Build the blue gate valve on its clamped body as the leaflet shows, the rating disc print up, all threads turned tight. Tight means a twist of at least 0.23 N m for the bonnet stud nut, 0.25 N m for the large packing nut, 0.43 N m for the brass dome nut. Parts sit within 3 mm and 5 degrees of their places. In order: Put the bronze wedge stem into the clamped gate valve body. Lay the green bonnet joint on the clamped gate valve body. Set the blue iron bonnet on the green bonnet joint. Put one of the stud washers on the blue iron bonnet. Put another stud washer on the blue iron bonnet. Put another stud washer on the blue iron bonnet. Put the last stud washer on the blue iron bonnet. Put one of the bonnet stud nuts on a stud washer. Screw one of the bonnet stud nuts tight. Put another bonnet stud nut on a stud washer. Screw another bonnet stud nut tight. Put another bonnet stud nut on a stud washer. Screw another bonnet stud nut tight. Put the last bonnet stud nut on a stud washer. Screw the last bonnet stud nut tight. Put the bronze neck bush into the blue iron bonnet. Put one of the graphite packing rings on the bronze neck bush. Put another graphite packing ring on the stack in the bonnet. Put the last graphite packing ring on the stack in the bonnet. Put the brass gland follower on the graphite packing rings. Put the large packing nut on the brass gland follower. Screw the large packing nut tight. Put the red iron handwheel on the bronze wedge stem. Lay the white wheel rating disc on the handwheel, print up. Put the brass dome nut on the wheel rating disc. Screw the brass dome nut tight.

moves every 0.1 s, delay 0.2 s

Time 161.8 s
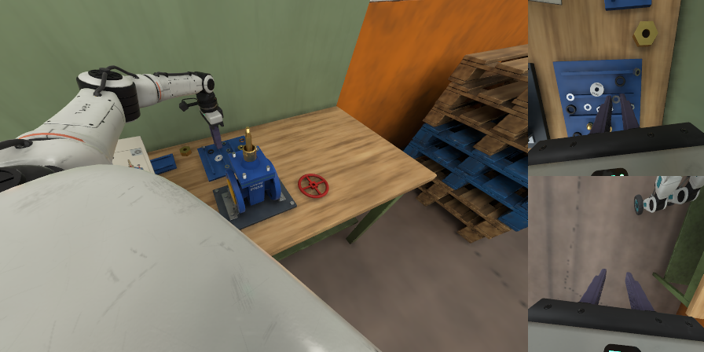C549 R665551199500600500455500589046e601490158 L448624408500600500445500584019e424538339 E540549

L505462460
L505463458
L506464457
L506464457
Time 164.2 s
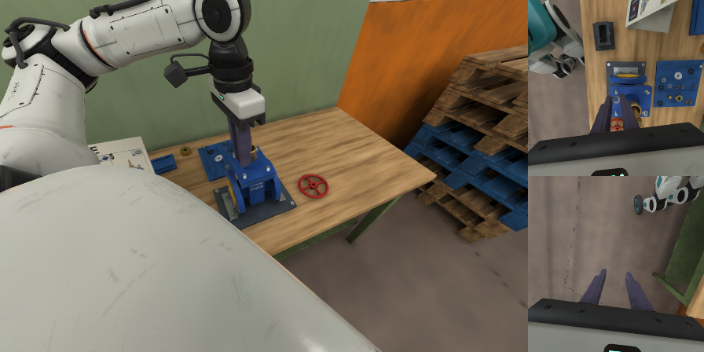C549 R665551199500600500455500589046e602490158 L488572329500600500445500584019e415521334 E540549

hold
L500506500
L500512500
L499519501
L500522501
L500520500
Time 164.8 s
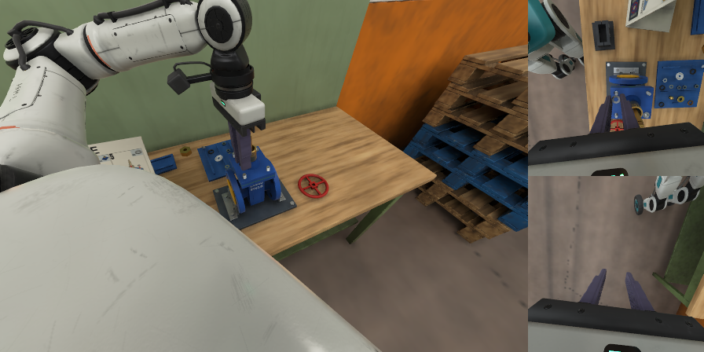C549 R665551199500600500455500589046e602490158 L488576329500600500445500584019e414522334 E540549

L500515500
L500510500
L500507500
L500507500
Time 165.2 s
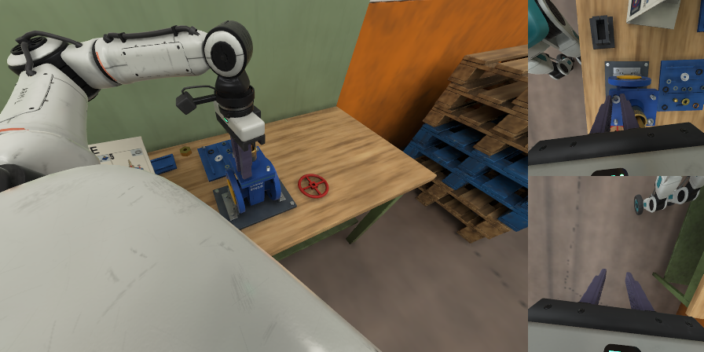C549 R665551199500600500455500589046e602490158 L488584330500600500445500584019e413525334 E540549

L500508500
L500505500
hold
hold
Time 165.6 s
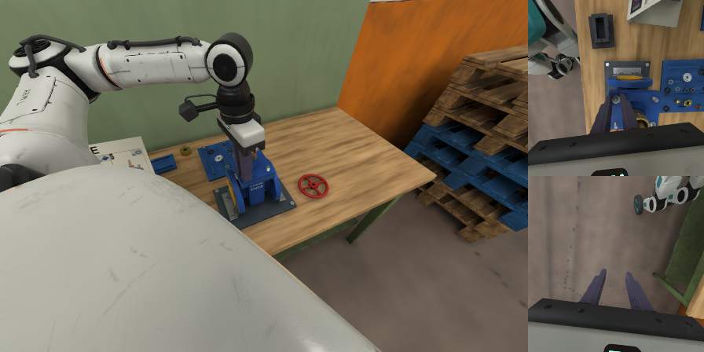C549 R665551199500600500455500589046e602490158 L488587330500600500445500584019e413526334 E540549

L500500500500500500510
hold
hold
hold
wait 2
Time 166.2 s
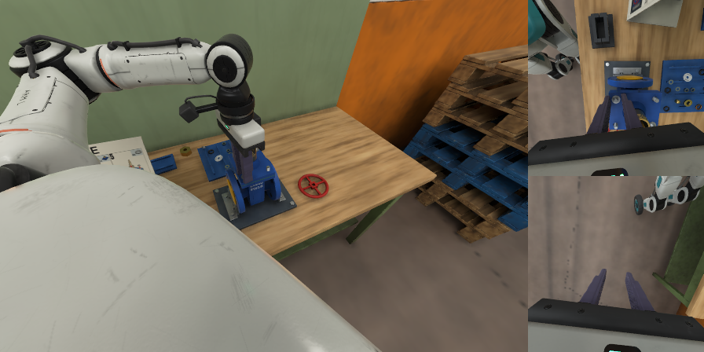C549 R665551199500600500455500589046e602490159 L488587330500600500445500584029e413526333 E540549

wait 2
L500491500
L499480501
L493470505
L484466510
L472474519
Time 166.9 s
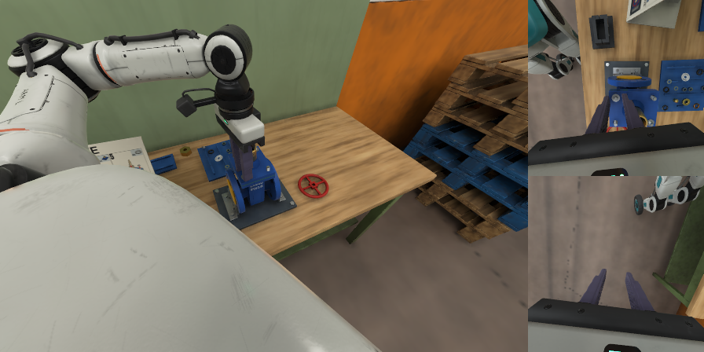C549 R665551199500600500455500589046e601490158 L487583330500600500445500584029e413525333 E540549

L463486527
L459495532
L460499535
L468500540
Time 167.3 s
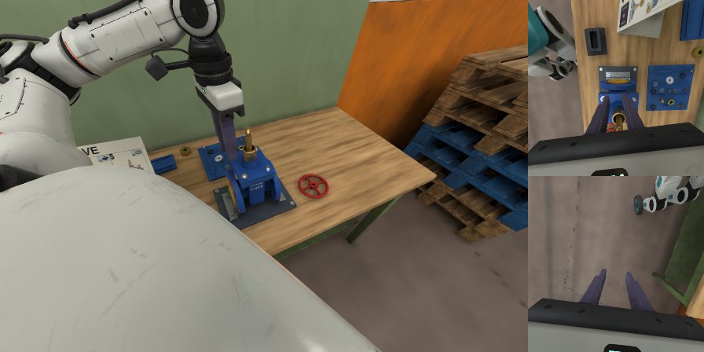C549 R665551199500600500455500589046e602490159 L476572337501600500445501584029e405526328 E540549

L477500546
L487501550501500501500
L495502552e515492511
L499508552
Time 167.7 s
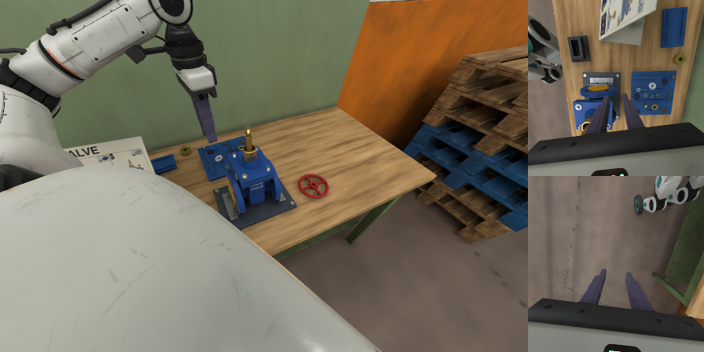C549 R665551199500600500455500589046e602490159 L462571354501600499445501584029e399529323 E540549

L500516548
L501533533
L501546519
L501552509
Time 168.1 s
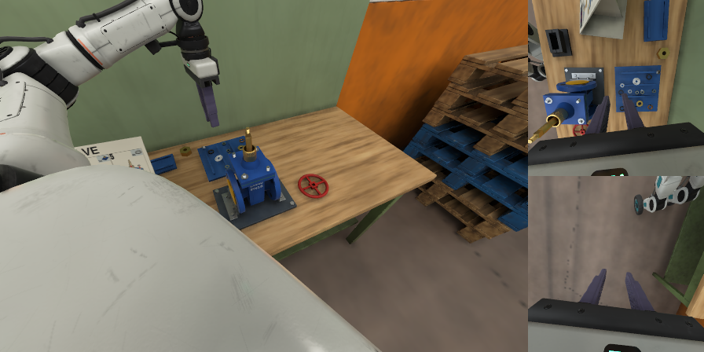C549 R665551199500600500455500589046e601490158 L460574376500600499445501584029e405527329 E540549

L501554504
L502554503
L501553502
L501550502e503506503
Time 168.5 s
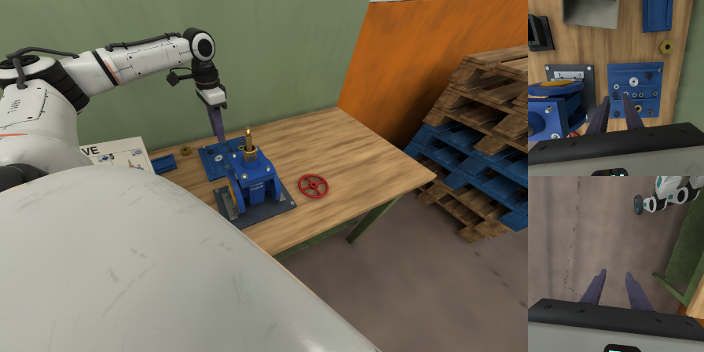C549 R665551199500600500455500589046e602490159 L460595381500600499445500584029e406530329 E540549

L500546501e504504504
L500536500
L501525500
L500513500
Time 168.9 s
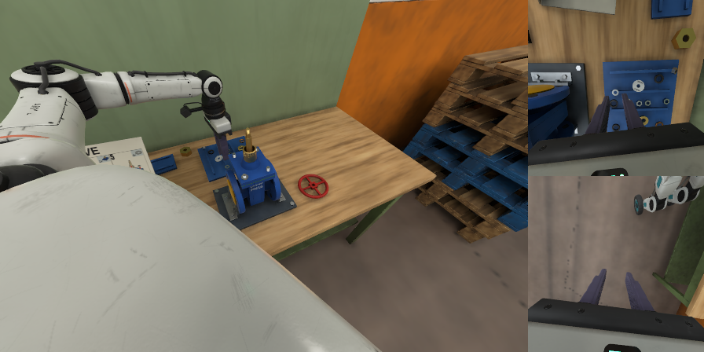C549 R665551199500600500455500589046e602490158 L461618382500600500445500584029e408533331 E540549

L500504500
hold
L500500500
hold
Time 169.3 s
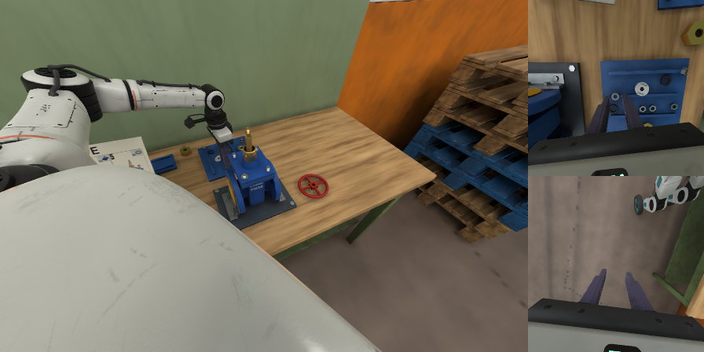C549 R665551199500600500455500589046e602490158 L461625382500600500445500584029e409535332 E540549

hold
L501507499
L502513499
L501514500
L500511500
L500507500
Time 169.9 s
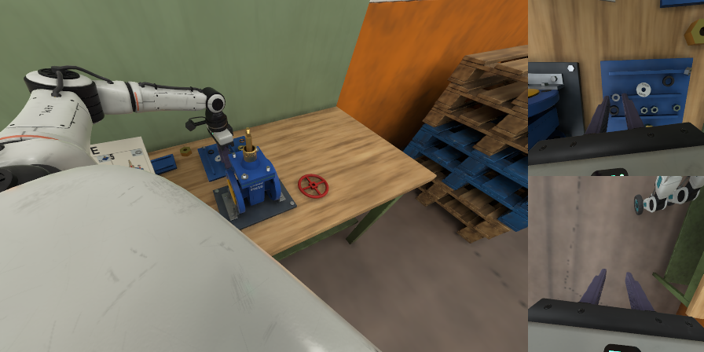C549 R665551199500600500455500589046e602490159 L461627381500600500445500584029e410535332 E540549

L501503500
hold
L500502500500500500487
hold
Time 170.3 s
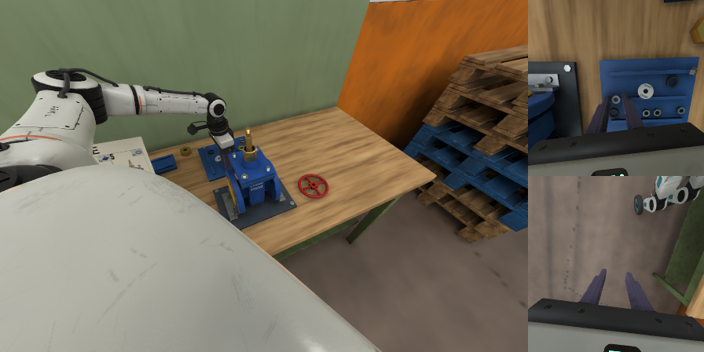C549 R665551199500600500455500589046e602490159 L461630381500600500445500584029e411536333 E540549

hold
hold
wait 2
L500495500
L500487500
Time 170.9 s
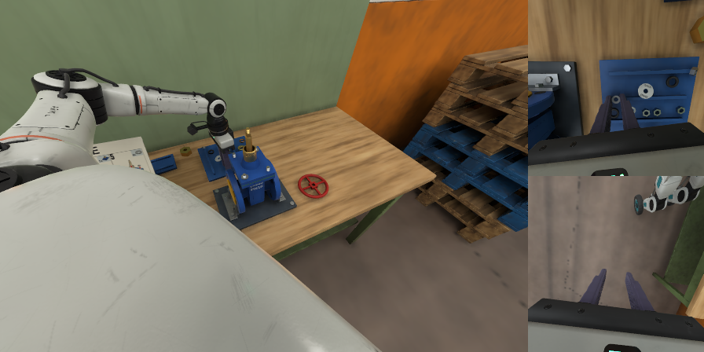C549 R665551199500600500455500589046e602490159 L461630381500600500445500584019e411536333 E540549

L502475498500501500500
L503466495500502500500
L505458491500504500500
L506453487499505500500
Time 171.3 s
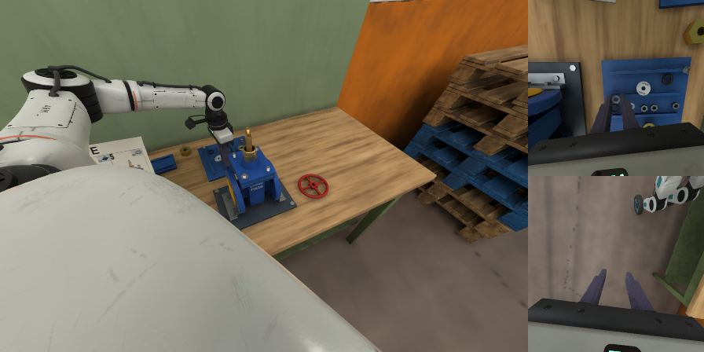C549 R665551199500600500455500589046e602490158 L462623381500600500446500584019e409535331 E540549

L508451485499506500500
L509451483499507501500
L510451482499508501500
L510452482499508500500e502490500
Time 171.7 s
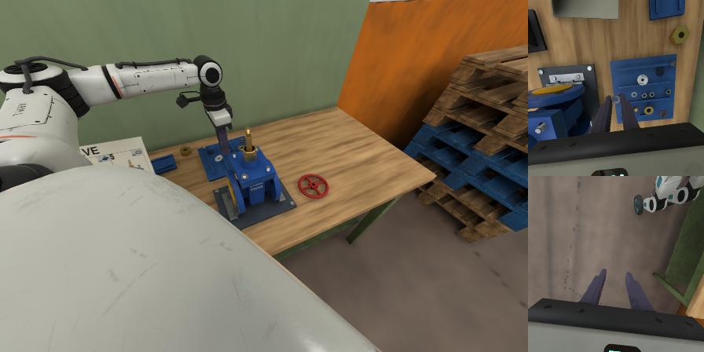C549 R665551199500600500455500589046e602490158 L465602375500600501453500588019e405532329 E540549

L511453480499508500500e503487501
L512454477500508500500e505490503
L514457473500508501500e507490504
L516463469499508501500
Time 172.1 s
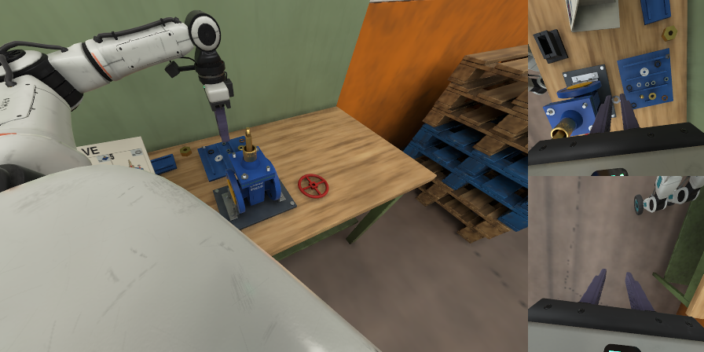C549 R665551199500600500455500589046e602490158 L469581367500600501464499593019e405528329 E540549

L517475467499507500500
L517490469499507500500
L510506481
L504516493
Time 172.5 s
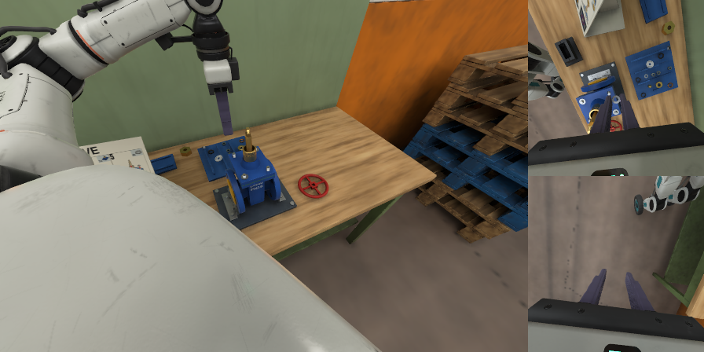C549 R665551199500600500455500589046e601490159 L476568354500600501475499597019e408524330 E540549

L501514499
hold
hold
hold
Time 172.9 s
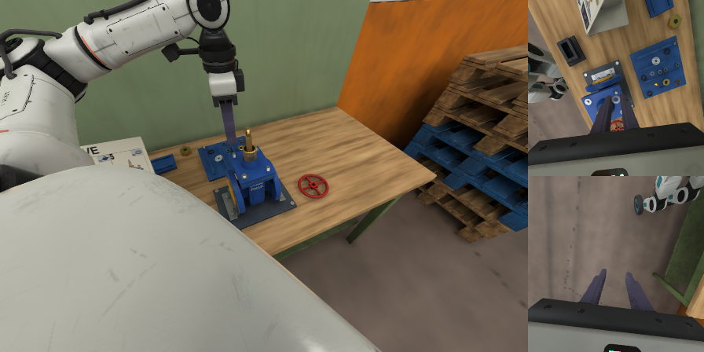C549 R665551199500600500455500589046e602490158 L478572350500600500477500597019e409525331 E540549

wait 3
L499506500
L499513500
L499519501499500500500
L500521501
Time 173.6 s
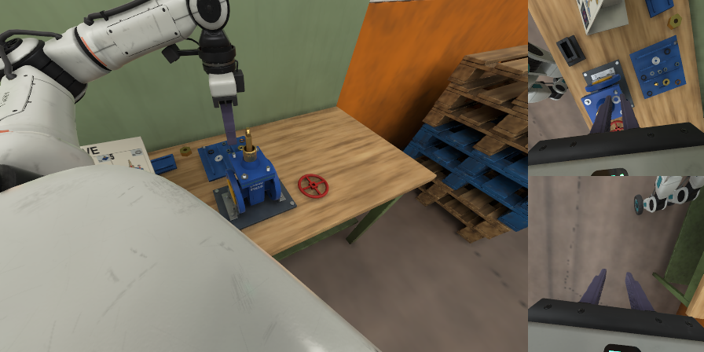C549 R665551199500600500455500589046e601490158 L478573350500600500477499597019e408525330 E540549

L500519500
L500515500
L500511500
L500508500
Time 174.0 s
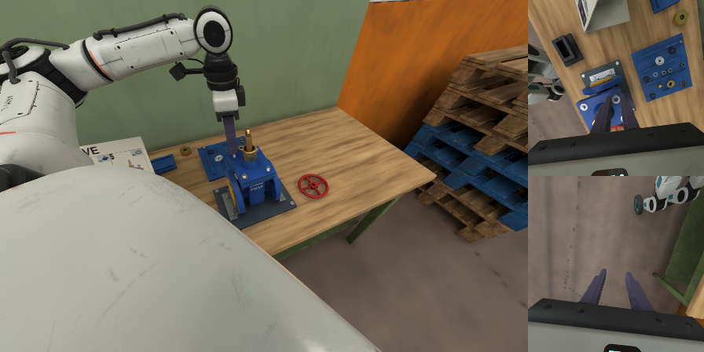C549 R665551199500600500455500589046e602490158 L478581351499600499477500597019e407527330 E540549

L500507500
L500508500
L500505500
hold
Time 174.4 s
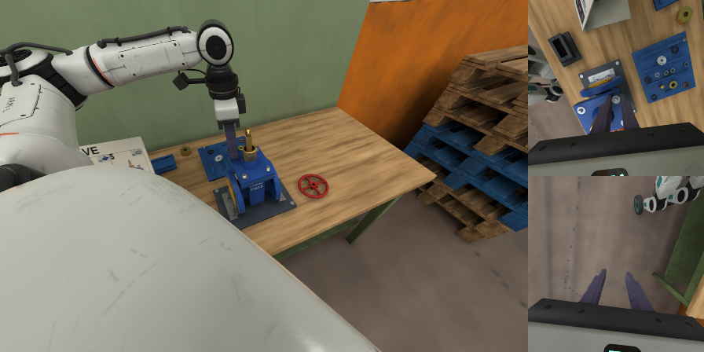C549 R665551199500600500455500589046e602490158 L478586351500600500477500597019e407528330 E540549

hold
L500500500500500500510
hold
hold
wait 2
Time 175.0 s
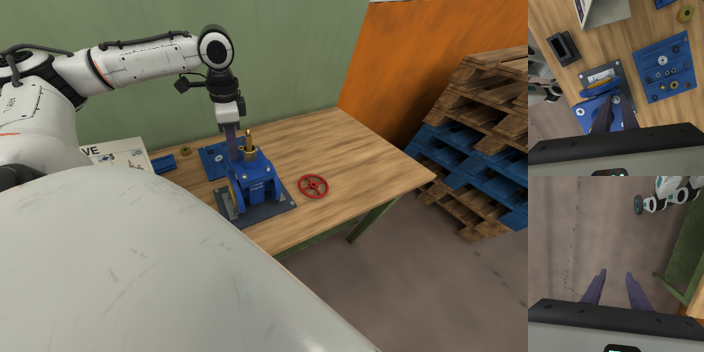C549 R665551199500600500455500589046e602490158 L478587351500600500477500597019e406528329 E540549

hold
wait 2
L500491500
L499481502
L497473511500496500500
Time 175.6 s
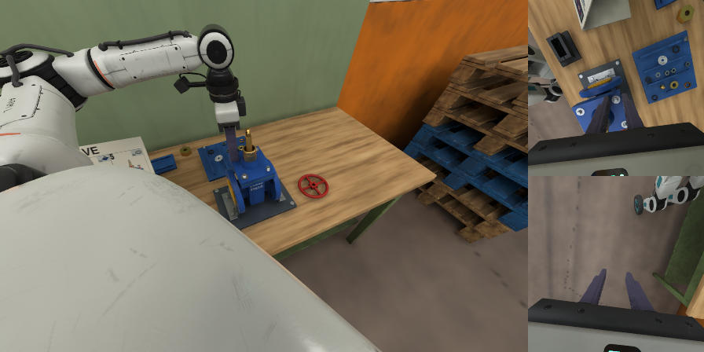C549 R665551199500600500455500589046e602490158 L478587350500600500477500597029e406528329 E540549

L493472522500492500500
L489483535500488500500
L487499543500484500497
L486515543500482500500e505499503
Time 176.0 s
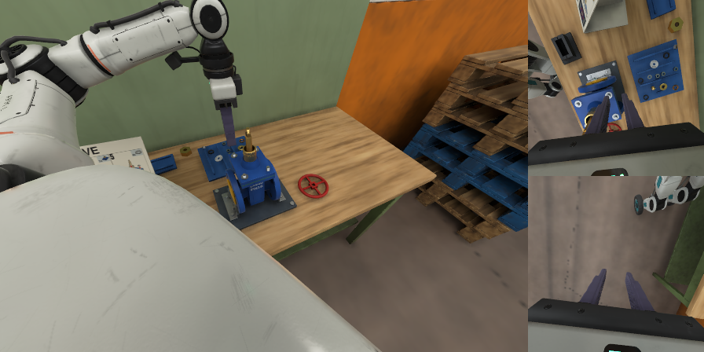C549 R665551199500600500455500589046e601490159 L476575357500600500469500595029e408527330 E540549

L487527540501482501500e503501502
L489536535502482501500e503503502
L490542530501483500500e505507504
L491545527501483500500
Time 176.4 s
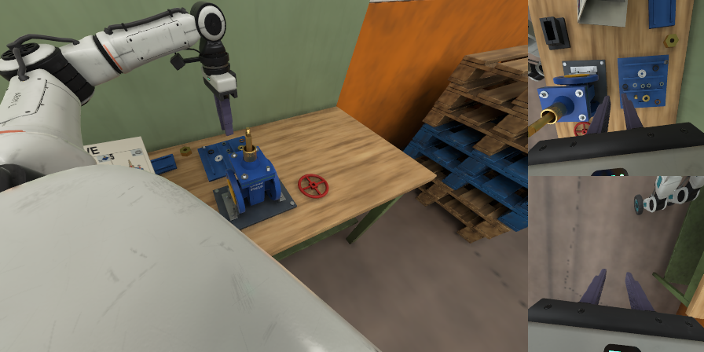C549 R665551199500600500455500589046e602490158 L470583375500600499445501584026e410526332 E540549

L492547524501483500500
L493548522502483500500
L493549521501484500500
L494548517501487500500
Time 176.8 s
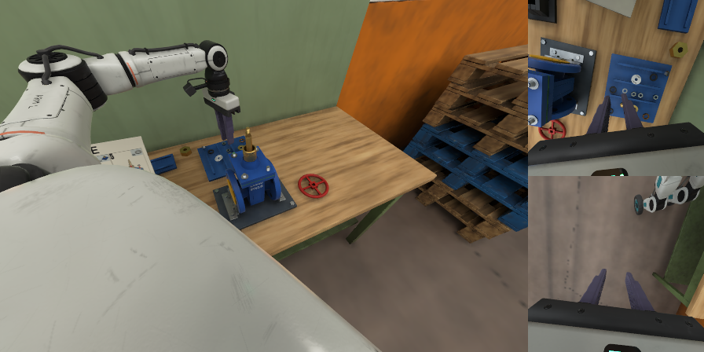C549 R665551199500600500455500589046e602490158 L466602386500600499426501567026e413530334 E540549

L496544513501490500500
L498536507
L500526502e505504502
L500514500
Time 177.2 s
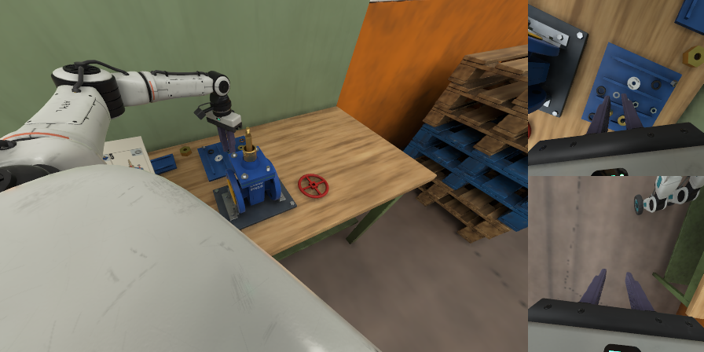C549 R665551199500600500455500589046e602490158 L463621393500600499415500553026e418535336 E540549

hold
hold
hold
hold
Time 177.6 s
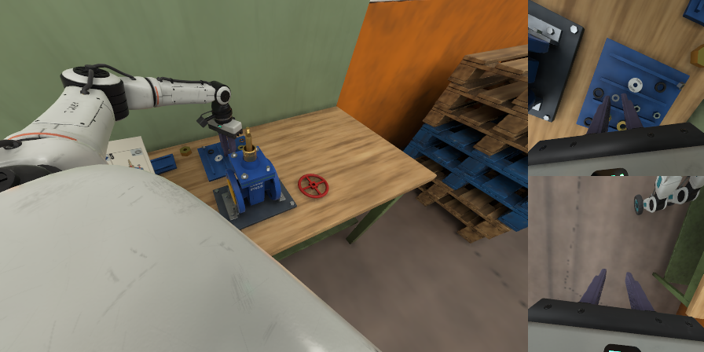C549 R665551199500600500455500589046e601490159 L463627393500600499415500553026e419536337 E540549

L501506500501504500500
L501511499501507500500
L500513499500506500500
L500512500500503500500
L500508500
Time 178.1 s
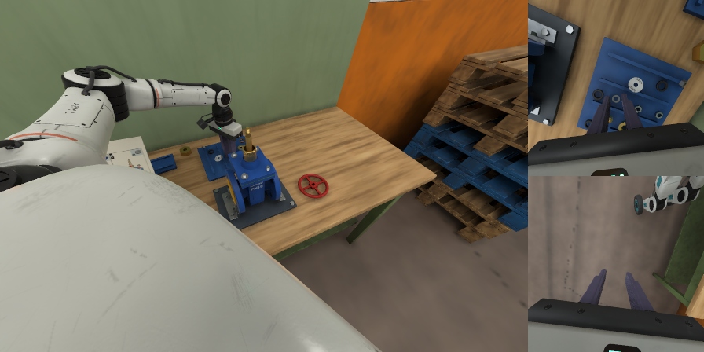C549 R665551199500600500455500589046e601490159 L464629393500600500418500557026e419537337 E540549

L501503500
hold
L500501500500501500490
hold
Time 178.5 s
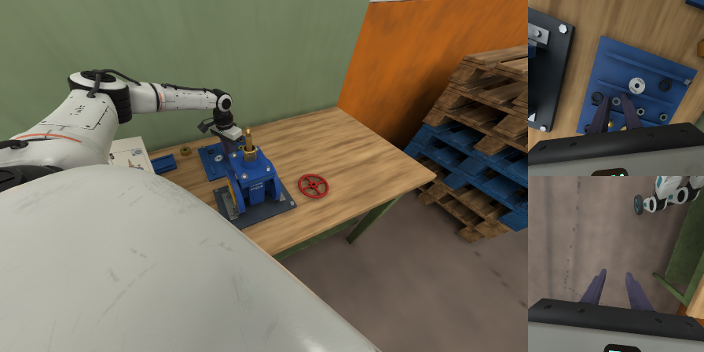C549 R665551199500600500455500589046e602490159 L464632393500600500420500560026e420538338 E540549

hold
hold
hold
hold
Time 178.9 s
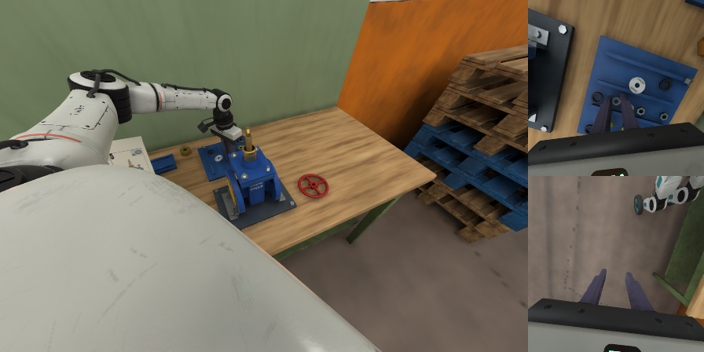C549 R665551199500600500455500589046e601490159 L464632393500600500420500560019e420538337 E540549

L500494500
L500486500
L504474499500499500500
L507464497
L513456493500499500500
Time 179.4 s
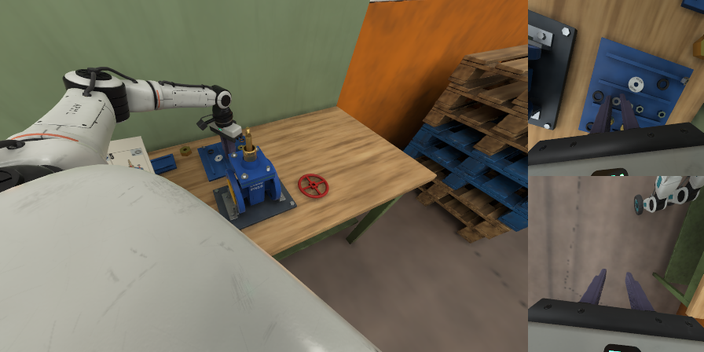C549 R665551199500600500455500589046e602490158 L464628393500600500420500560019e419537337 E540549

L518451490500498500500
L521450489500497500500e502483500
L523451488
L524452487499498500500
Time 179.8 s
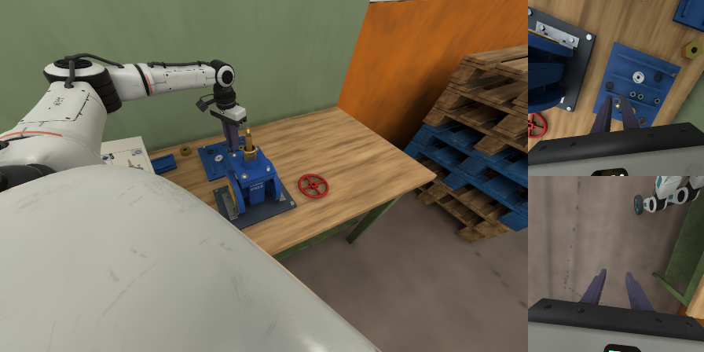C549 R665551199500600500455500589046e602490159 L469611390500600501419500558019e417533336 E540549

L524452487499497500500
L524452488
L524452487499498501500
L525454485500497501500
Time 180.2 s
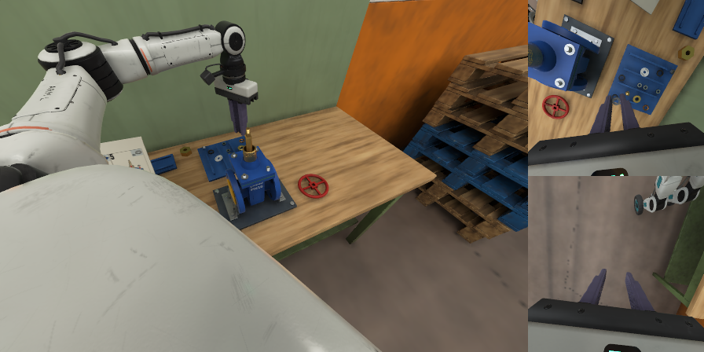C549 R665551199500600500455500589046e602490158 L480587384500600501416500555019e420526337 E540549

L527457481500497500500e518481503
L529468472499497500500e517482502
L530480462499497500500
L527491454500498500500
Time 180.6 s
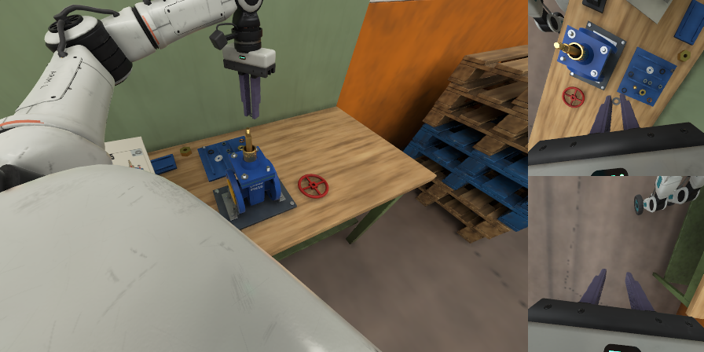C549 R665551199500600500455500589046e602490158 L492568377500600501414499551019e428519339 E540549

L521496450500498500500
L512498447499497499500
L505499446499497499500
L501506449499498500500e494498498
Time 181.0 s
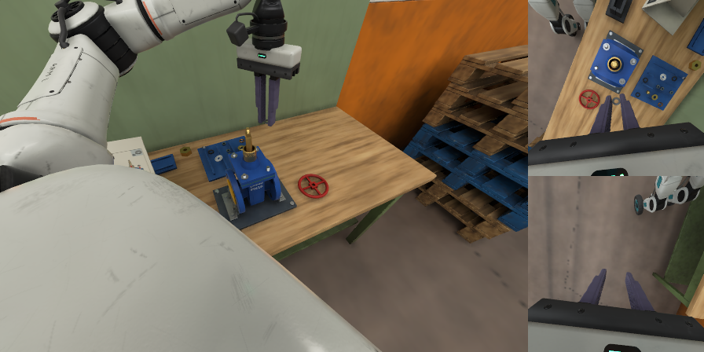C549 R665551199500600500455500589046e602490158 L503564357499600501412499548019e432516340 E540549

L499514456499498500500e495499498
L499520474
L500522491
L500515499
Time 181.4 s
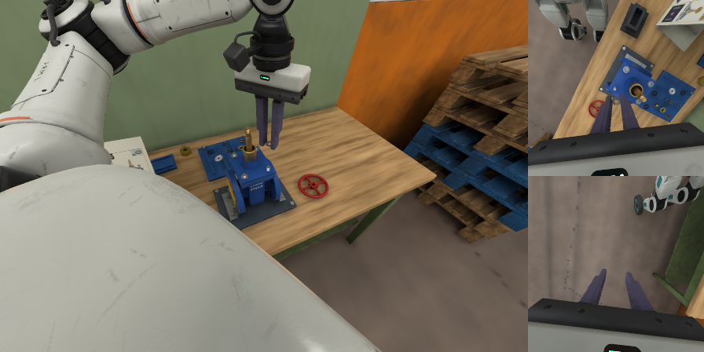C549 R665551199500600500455500589046e601490159 L503567337500600502411499545019e430514339 E540549

L500506500
hold
hold
hold
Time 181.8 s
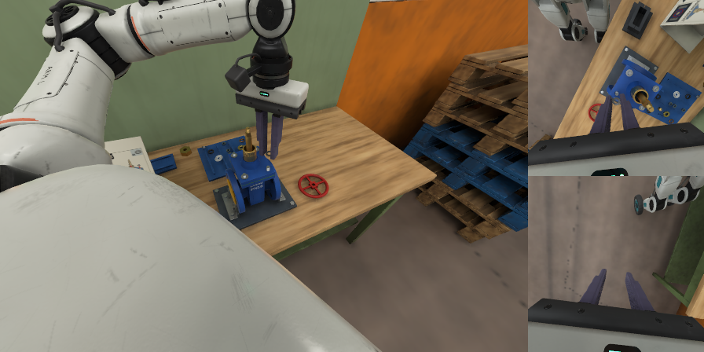C549 R665551199500600500455500589046e601490159 L503572336500600501411500545019e429517339 E540549

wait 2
L499505501
L499512501499500500500
L499518501
L499521500
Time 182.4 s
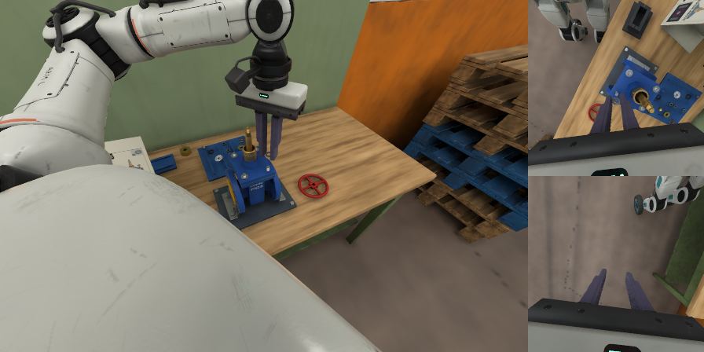C549 R665551199500600500455500589046e601490159 L503574336500600501411500545019e429517339 E540549

L499519500
L500515500
L500510500
L500508500
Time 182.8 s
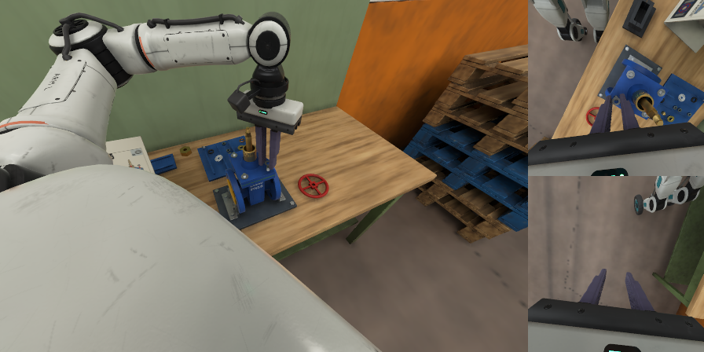C549 R665551199500600500455500589046e602490159 L503582336500600500411500545019e428521340 E540549

L500508500
L500508500
hold
hold
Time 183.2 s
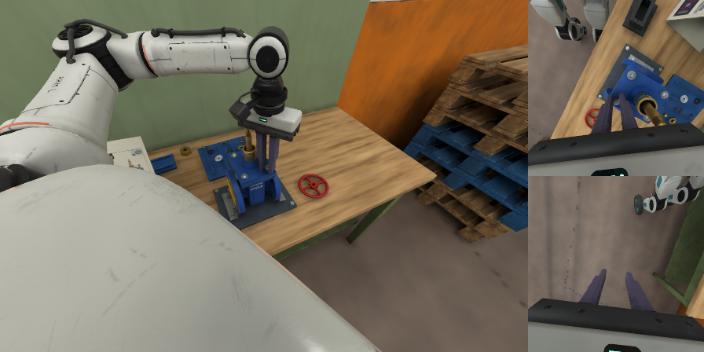C549 R665551199500600500455500589046e602490159 L503586336500600500411500545016e428522340 E540549

hold
L500500500
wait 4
L500490500
L500478501
